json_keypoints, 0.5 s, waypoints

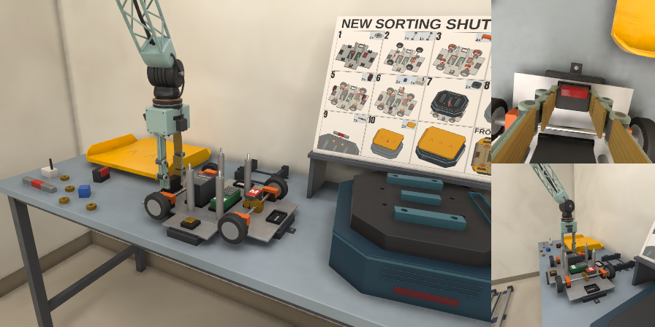R 864 187 73, 0 0 -100, 100 0 0, 55. Base. Camera 52 -495 510, 84 42 -34, 46 -89 3
{"arm": {"points": [864.3, 187.2, 192.6, 826.9, 187.2, 72.6, 901.7, 187.1, 72.6]}, "base": [0.0, 0.0, 0.000]}

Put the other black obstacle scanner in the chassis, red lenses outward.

{"arm": {"points": [863.9, 186.7, 196.2, 818.1, 187.0, 76.2, 910.1, 186.7, 76.3]}, "base": [0.0, -0.3, 0.000]}
